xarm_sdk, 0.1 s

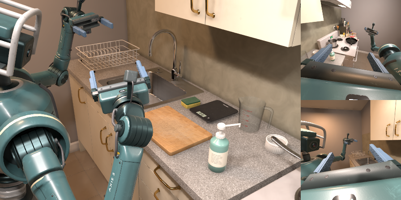R 277 -250 513, 26 93 28, 94 -30 14, 110. L 393 163 525, 18 -98 -13, -98 -16 -11, 110. Camera -8 -896 781, 46 77 -45, 86 -52 -1
right.set_servo_cartesian([277.0, -250.0, 512.8, 26.3, -71.8, -132.9])
right.set_gripper_position(850)
left.set_servo_cartesian([393.2, 163.1, 524.9, -141.9, -80.2, -118.2])
left.set_gripper_position(850)

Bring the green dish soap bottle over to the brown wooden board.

right.set_servo_cartesian([337.6, -257.6, 501.3, 14.4, -59.3, -123.0])
left.set_servo_cartesian([393.2, 163.0, 525.0, -141.8, -80.2, -118.4])
